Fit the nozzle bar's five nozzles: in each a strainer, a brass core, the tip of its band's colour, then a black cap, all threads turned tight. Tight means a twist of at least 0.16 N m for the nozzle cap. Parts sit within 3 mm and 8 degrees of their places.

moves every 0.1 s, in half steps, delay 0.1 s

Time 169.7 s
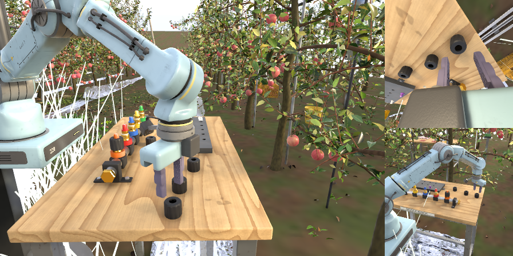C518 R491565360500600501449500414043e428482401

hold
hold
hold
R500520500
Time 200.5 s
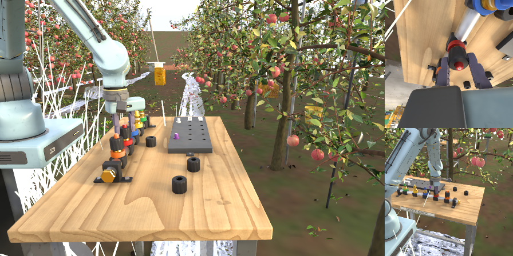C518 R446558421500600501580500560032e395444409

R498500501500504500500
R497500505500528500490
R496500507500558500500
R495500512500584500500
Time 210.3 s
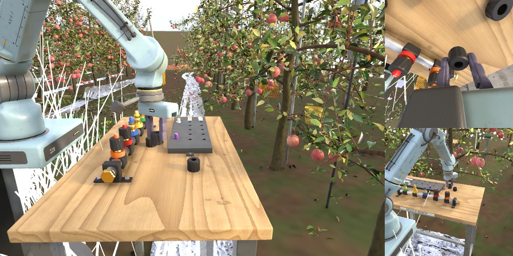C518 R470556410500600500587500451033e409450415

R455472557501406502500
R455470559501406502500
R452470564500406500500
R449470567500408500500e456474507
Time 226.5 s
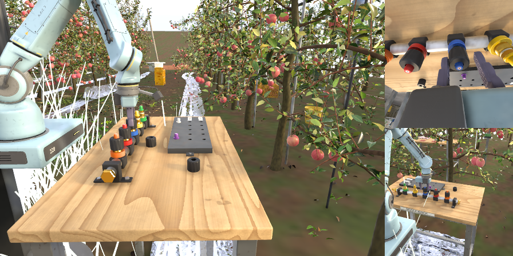C518 R450558440500600499481501598044e409444472

R515498508500394500500
R514500512500388500500
R511500516500386500500
R508500519500388500500
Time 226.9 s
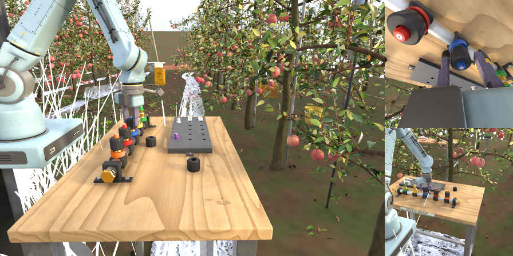C518 R453558441500600500419500559044e408442465

R504500520500386500500
R500500521500386500500
R495500518500388500500
R491500517500386500500
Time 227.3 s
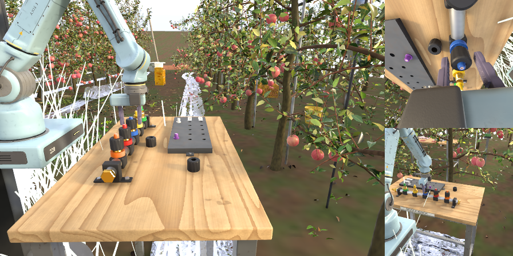C518 R454558445500600500402500478044e407441458

R488500514500386500500
R483500513498386501500
R482500510498386501500
R481500506500386500500
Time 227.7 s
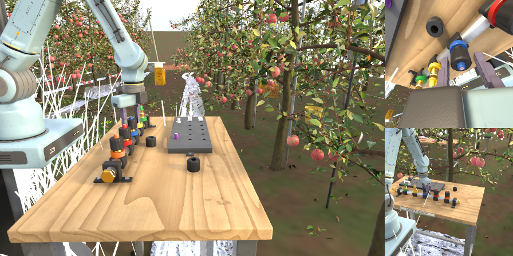C518 R451558448500600500453500412044e405439452

R479500500500388500500
R480500496500388500500
R483500491501388502500e490498453
R486500488500386500500e490500451
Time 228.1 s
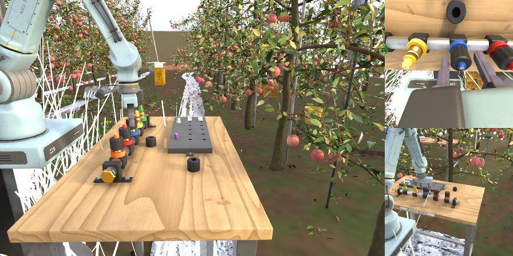C518 R447558449500600500536500407044e403438445

R487500485500386500500
R489500484500386500500
R494500481500388500500
R498500480500386500500
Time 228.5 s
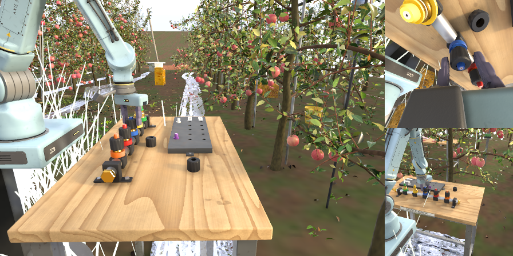C518 R444558446500600500594500466044e401438434

R503500480500386500500
R507500481500388500500
R510500484500396500500
R512500490500412500500
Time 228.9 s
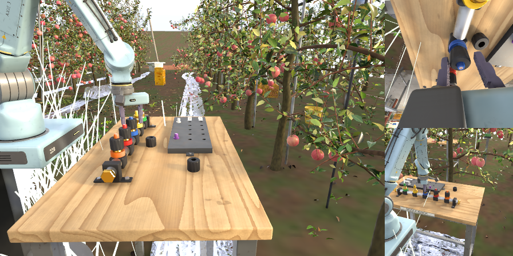C518 R445558442500600500587500549044e400441424

R510500497500434500500
R506500500500464500500
hold
hold
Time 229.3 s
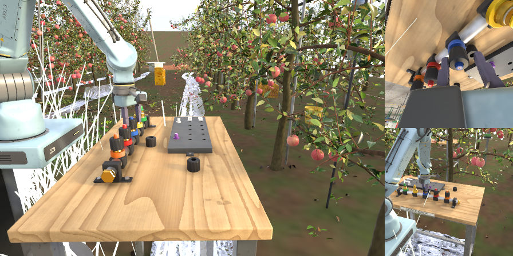C518 R447558441500600500553500585044e400443418

R500500500500502500481
hold
hold
hold
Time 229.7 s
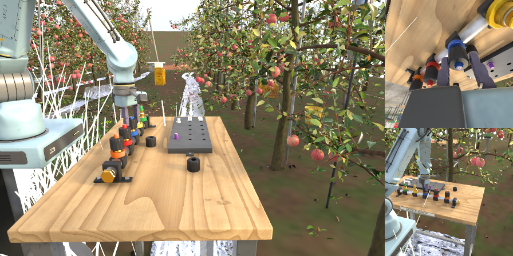C518 R447558441500600501553499585033e400443418

hold
R498500501500518500500
R495500504500546500490
R492500509500576500500
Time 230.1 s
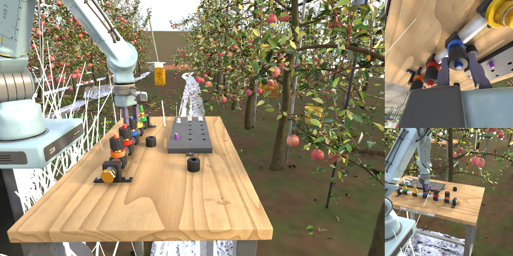C518 R447558441500600500557500582032e400443419

R493500512500598500500
R494500514500610500500
R496500516500614500500
R501500516502614499500
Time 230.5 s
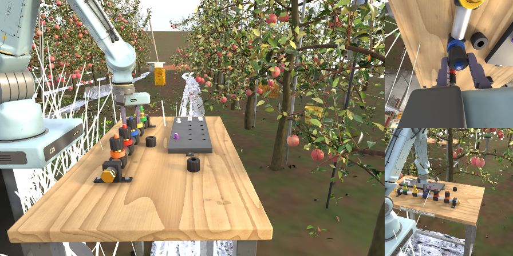C518 R445558443500600500596500527032e401440427

R503500518502614499500
R507500517500614500500
R510500514500614500500
R514500511501614498500
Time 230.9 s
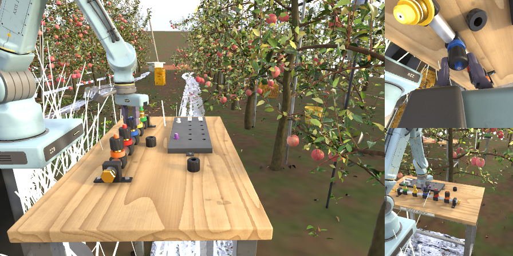C518 R445558446499600500583500445032e402438437

R515500508499614498500
R516500506500614500500
R518500503499614498500
R518500499499614498500
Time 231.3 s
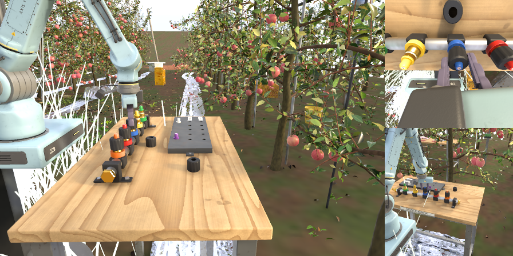C518 R448558448499600500513500401032e404438445

R517500495499612498500
R516500491499614498500
R514500490499616498500
R511500486499614498500
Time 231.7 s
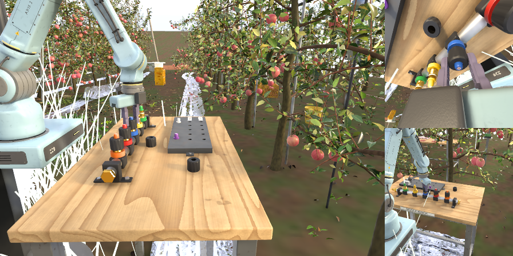C518 R451558447499600500434500425032e406439453

R508500485499612498500
R506500484499612498500
R501500483499614498500
R497500484500614500500
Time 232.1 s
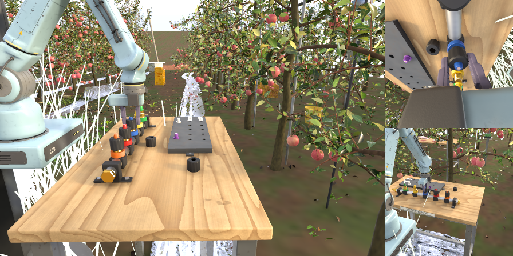C518 R453558444500600500400500501032e407441460

R495500485500614500500
R492500486498614499500
R488500489498614501500e502508535
R489500491500602500500e503508530
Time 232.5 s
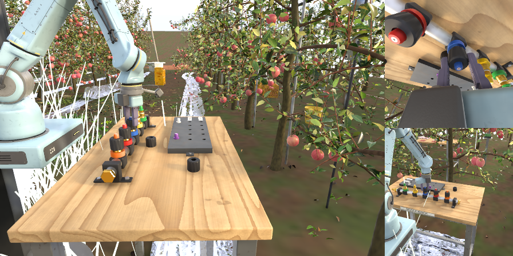C518 R452558441500600500435500576032e408443467

R490500495500582500500e503508530
R493500498498552501500
R498500499500522500500
hold
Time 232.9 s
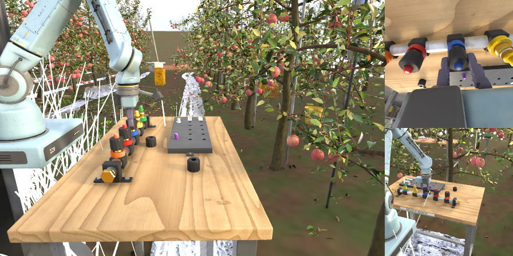C518 R449558440500600499490500600032e409444473

hold
R500500500500500500500
hold
hold
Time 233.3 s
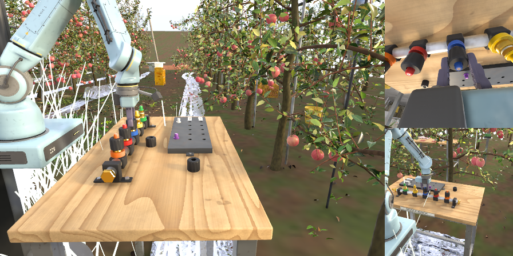C518 R449558440500600500493500600032e409444474

hold
R500500500500498500511
hold
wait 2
R500500500500498500500
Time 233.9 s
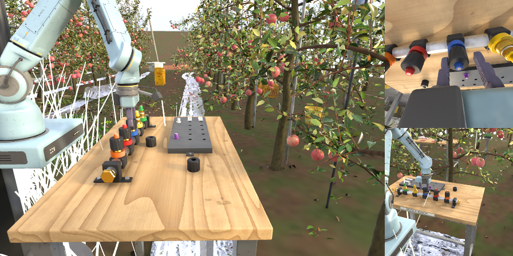C518 R449558440500600500493500600043e409444473

R505500496500474500500
R511500495500444500500
R515500500500418500500
R515500508500400500500
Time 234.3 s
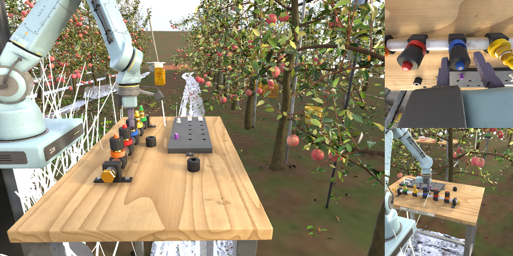C518 R450558439500600500472500596043e409444471

R514500512500390500500
R512500513500390500500
R509500516500392500500
R506500519500390500500
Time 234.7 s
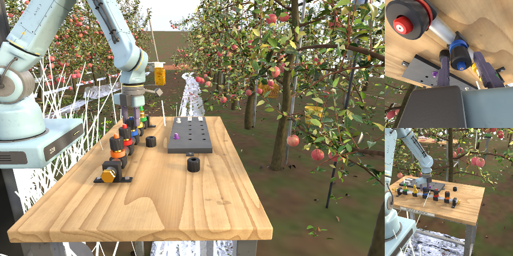C518 R453559441500600500413500549043e409442463

R501500518500392500500
R497500518500390500500
R493500517500390500500
R489500518500390500500
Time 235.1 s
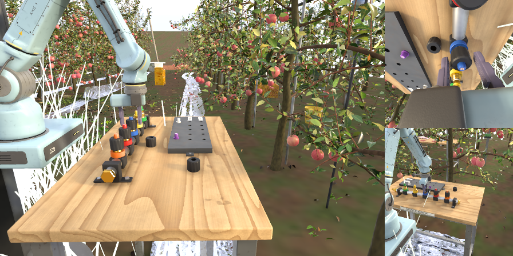C518 R454559445500600500405500469043e407441457

R486500515498390501500
R484500511498392501500
R483500507500392500500
R482500503500390500500
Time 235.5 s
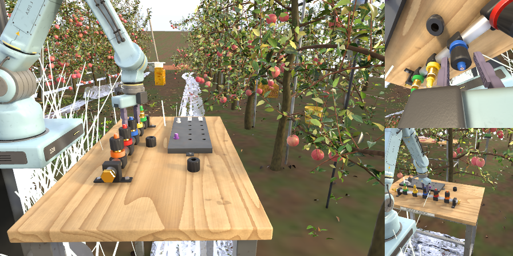C518 R451559449500600499458499409043e405439451

R481500499500390500500
R480500496500390500500
R481500491500390500500
R484500488500392500500e490500453
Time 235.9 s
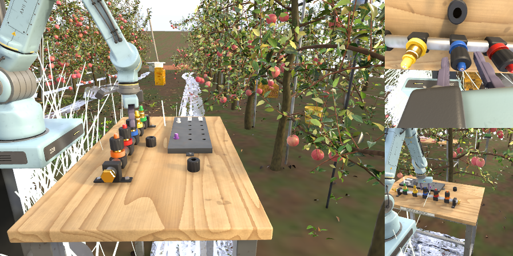C518 R447559449500600500539500408043e403438444

R487500485500390500500
R490500482500390500500
R495500483500390500500
R499500482500390500500
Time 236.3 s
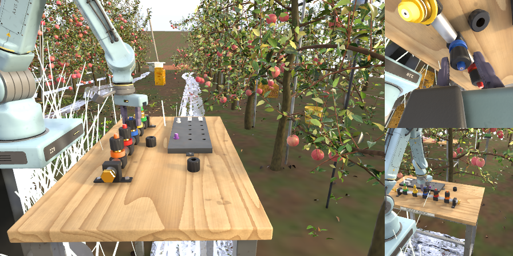C518 R444559446500600500594500466043e401438434

R503500480500390500500
R505500482500392500500
R509500487500406500500
R513500494500428500500
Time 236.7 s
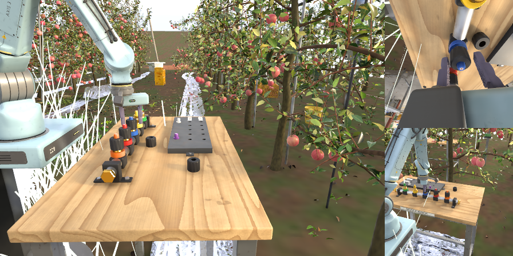C518 R444559442500600501589500545043e400441424

R508500500500458500500
R504500499500484500500
hold
hold
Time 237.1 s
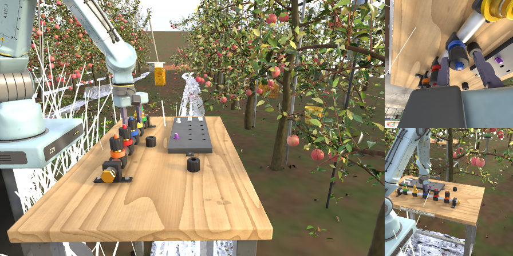C518 R446558441500600501568500574043e400442420

R500500500500502500482
hold
hold
hold
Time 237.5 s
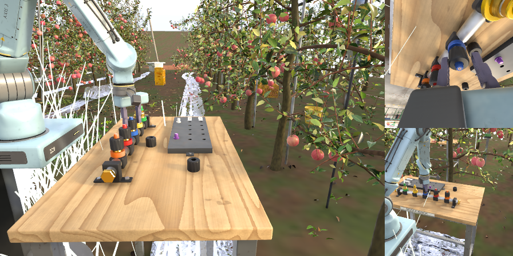C518 R446558441500600501568500573035e401442420

hold
hold
R500500500500504500500
R497500503500526500490
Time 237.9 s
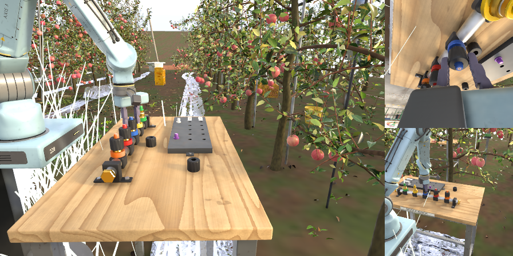C518 R446558441500600501568500573033e401442420

R496500507500556500500
R495500512500584500500
R496502514500604500500
R499502517500614500500
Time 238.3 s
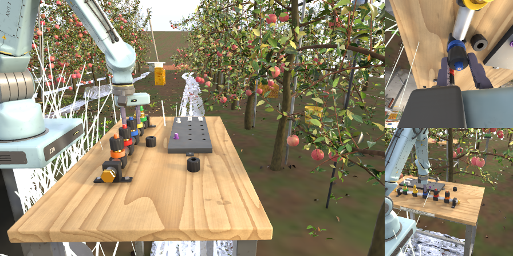C518 R445559443500600500594500533033e401441425

R501502518500616500500
R505502517500616500500
R509502516500616500500
R512502513500616500500
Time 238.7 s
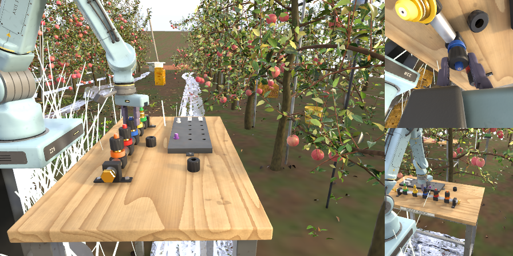C518 R445559446500600500586500449033e402439435

R514502511500616500500
R517502507500616500500
R518502505500616500500
R519502501499616498500
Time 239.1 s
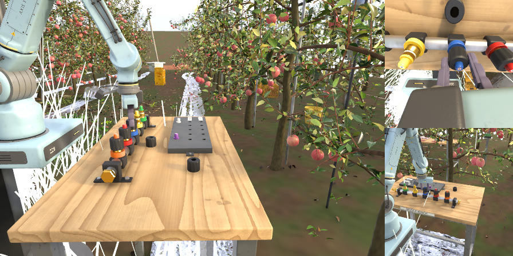C518 R448559448499600500517500401033e404438444

R518502497499616498500
R517502493500616500500
R516502489500616500500
R512502486499616498500
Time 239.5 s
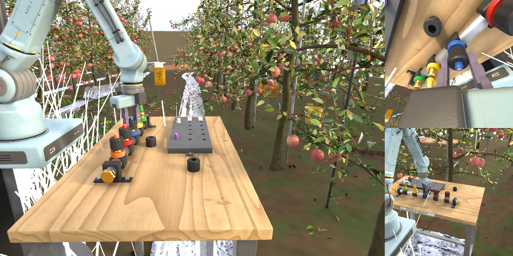C518 R451559447499600500436500423033e406439452

R508502485499616498500
R506502484500616500500
R501502483500616500500
R497502484499616498500
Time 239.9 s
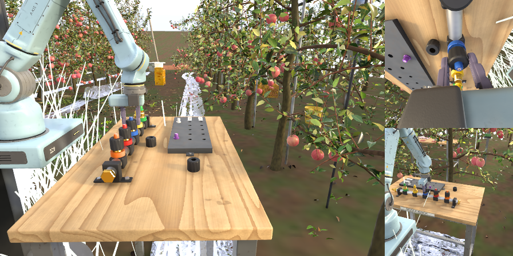C518 R453559444500600500400500500033e407441459

R495502485500614500500
R492502486500606500500
R491500490499592498500
R491500492500576500500e500504521
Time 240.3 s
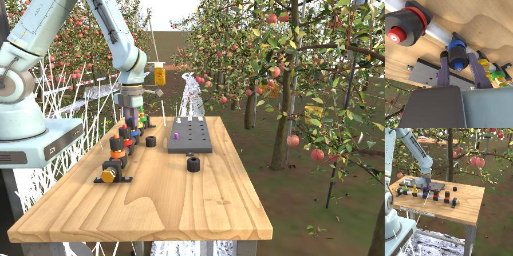C518 R452559441500600500431500573033e409442466

R492500494500562500500e501504516
R493500496500552500500e501504516
R495500497500544500500
R496502499500536500500
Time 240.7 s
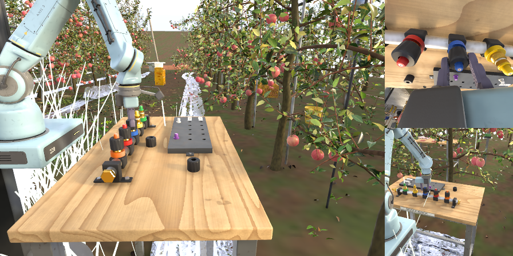C518 R450559440500600500469500595033e409443470

R496502499500528500500
R498502499498518501500
hold
hold
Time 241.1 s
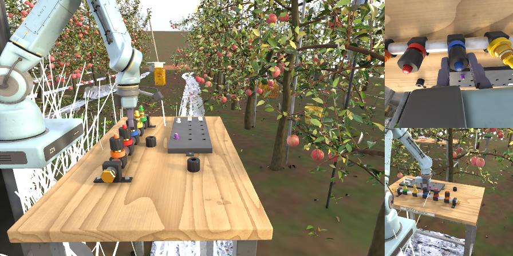C518 R450559440500600499484501599032e409444473

R500502500500504500511
hold
hold
R500500500
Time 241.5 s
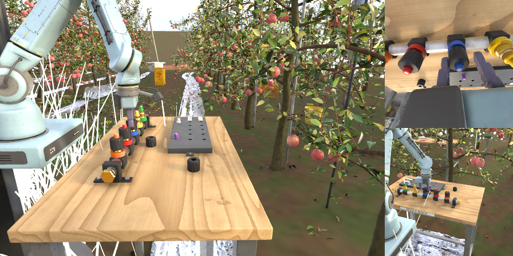C518 R450559440500600500486500599043e409444473

hold
hold
R499496498
R501490496
R501474498
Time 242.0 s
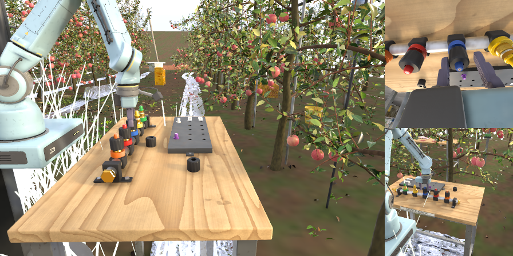C518 R449558439500600499486501599043e409444473

R503460497500496500500
R521452487500474500500
R542454473500450500500
R556472464500430500500
